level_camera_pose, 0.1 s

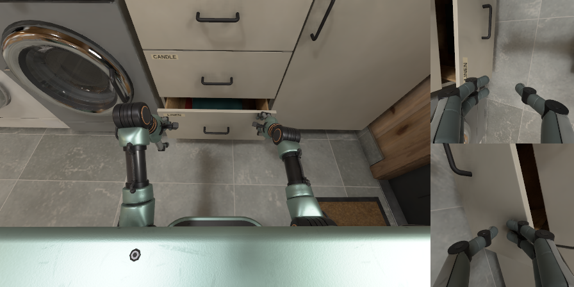R 204 695 515, -17 64 75, 22 -71 67, 14, tips 0 -16 145, 12 15 147, -12 15 147. L -184 593 374, 11 93 34, 2 34 -94, 44, tips 0 31 145, 12 -30 146, -12 -30 147. Base. Head 0 60. Camera 995, 0 87 50, 100 0 0
R551674379483564575522429567014t500500500i500500500m500500500 L454648344511593534502534406044t500500500i500500500m500500500 B500500500 E500500

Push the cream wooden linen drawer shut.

R551674385483564575522429567016i500502500m500503501 Li500499500
